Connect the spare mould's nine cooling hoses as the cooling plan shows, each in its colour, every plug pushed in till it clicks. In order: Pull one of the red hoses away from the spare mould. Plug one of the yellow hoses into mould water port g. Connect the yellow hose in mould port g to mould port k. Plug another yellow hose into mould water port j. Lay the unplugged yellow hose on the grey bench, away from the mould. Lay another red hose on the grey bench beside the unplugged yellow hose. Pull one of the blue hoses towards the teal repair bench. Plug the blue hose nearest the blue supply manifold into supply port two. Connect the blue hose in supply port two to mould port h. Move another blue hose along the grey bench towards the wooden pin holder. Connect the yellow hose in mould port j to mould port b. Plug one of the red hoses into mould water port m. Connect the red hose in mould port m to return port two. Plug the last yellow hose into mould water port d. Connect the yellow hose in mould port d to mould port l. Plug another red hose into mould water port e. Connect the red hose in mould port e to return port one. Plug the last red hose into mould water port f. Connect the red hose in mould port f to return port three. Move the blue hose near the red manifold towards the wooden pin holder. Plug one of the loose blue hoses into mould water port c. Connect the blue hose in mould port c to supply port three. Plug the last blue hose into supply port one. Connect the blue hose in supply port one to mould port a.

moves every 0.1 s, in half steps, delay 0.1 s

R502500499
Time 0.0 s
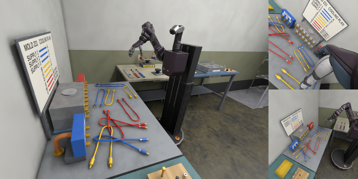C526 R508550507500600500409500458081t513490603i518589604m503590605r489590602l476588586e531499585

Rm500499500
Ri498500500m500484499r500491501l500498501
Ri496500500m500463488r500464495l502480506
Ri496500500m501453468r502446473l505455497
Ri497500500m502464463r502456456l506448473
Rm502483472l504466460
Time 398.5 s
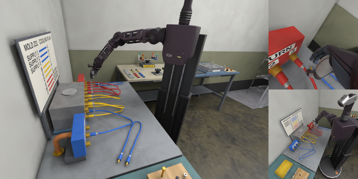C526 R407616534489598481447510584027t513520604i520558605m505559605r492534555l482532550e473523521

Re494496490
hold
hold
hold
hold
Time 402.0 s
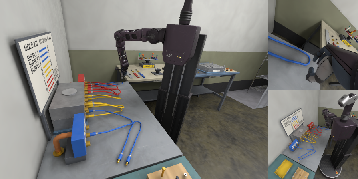C526 R477626566496600498493501600009t514523589i515552590m505536561r492534554l482533549e475517525

R512524504i499505502l500500501
Rm500500501
R501500497
hold
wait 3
R498498496
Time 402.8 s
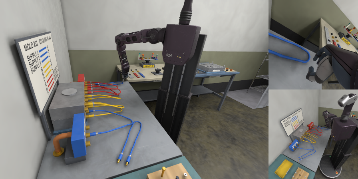C526 R479631567496600500495500600011t514523591i514556592m505536562r492534556l482533550e476524525

hold
hold
hold
R494508500500496500500
R484520502500492500500
R474530506500486500500
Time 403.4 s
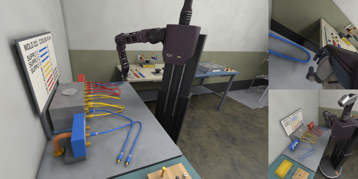C526 R478632567496600500494500600011t514523591i514556592m505536562r492534556l482533550e476525525

R470534510500484500500
R477536507502488499500
R486534504503492501500
R496526500
R501518497
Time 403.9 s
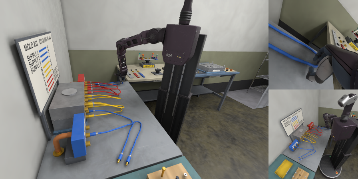C526 R472641569497600500483500599011t514523591i514556592m505536562r492534556l482533550e479535524

R501510497500500500500
hold
hold
hold
Rt501505500i501495500
hold
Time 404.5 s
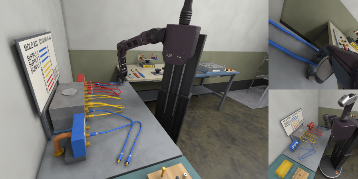C526 R472644569497600500483500599011t514523591i514556591m505536562r492534556l482533550e480538524

hold
Rt500502500i500495500
hold
Rt500501500i500496500
Rt500496500i501496500
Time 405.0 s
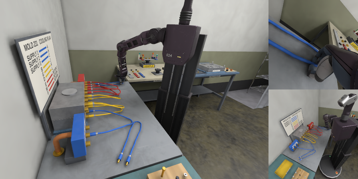C526 R472644569497600499483500599002t515528591i515548591m505536562r492534556l482533550e480538524

Ri501495500
hold
Ri500496500
Ri500496499
Ri500496499
Ri501496499
Rt500503499i501498499r500500499
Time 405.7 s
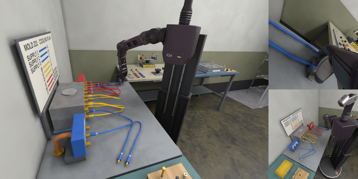C526 R472644569497600499483500599004t515524591i516543592m505536562r492534556l482533550e480538524

Rt500508497i501494496m500500498r500500498l500500498
Rt501512495i502491493m500500497r500500497
R502498499t501512495i502490493l501500498
R502486499i502489493m500500497r500500498l501500498
R502472499m500500497r500500498
